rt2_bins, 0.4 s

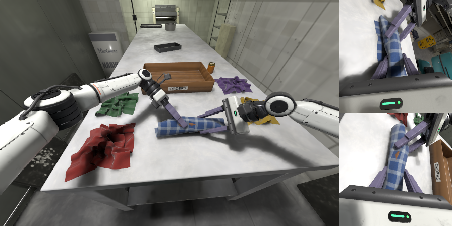R 474 -147 38, 30 63 -71, 90 7 43, 59. L 474 -58 44, -49 -65 -57, -73 -6 68, 50. Base. Head 0 45. Camera 152 0 430, 71 0 -71, 0 -100 0

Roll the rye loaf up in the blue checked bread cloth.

0 128 129 127 130 126 128 149 127 130 134 129 131 127 89 128 128 128 128 128
